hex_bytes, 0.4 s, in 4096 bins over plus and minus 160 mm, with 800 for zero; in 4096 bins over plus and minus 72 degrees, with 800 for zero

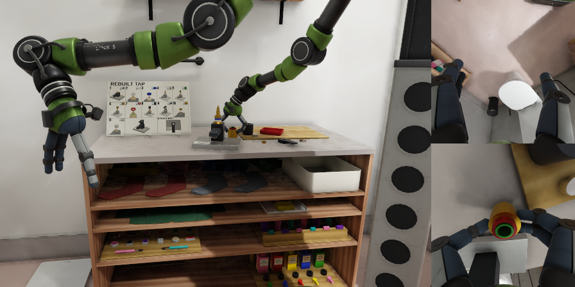R 85 312 1457, 0 100 0, 98 0 -19, 38, tips 0 -27 129, 12 28 130, -12 28 130. L -293 215 595, 0 100 0, 81 0 -58, 126, tips 0 75 145, 12 -74 147, -12 -74 147. Base. Camera 344, 0 24 97, 100 -1 0

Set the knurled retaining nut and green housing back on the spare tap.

7FD8027CA800800800D0B8008008008008008008008008007FF8047FF800800800000800800800800800800800800800800800800
